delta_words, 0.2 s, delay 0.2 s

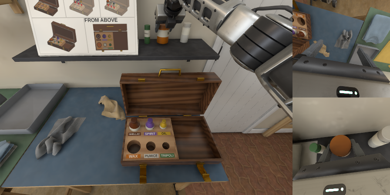R 83 153 620, -10 71 70, 99 1 14, 57. L -385 177 170, 0 100 0, -100 0 -2, 110. Base. Head 0 45. Camera 559, 0 71 71, 100 0 0

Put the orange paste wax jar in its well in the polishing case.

R right 4 up 15 near 47 ccw 3 close 5 L right 0 B500500500 E500499
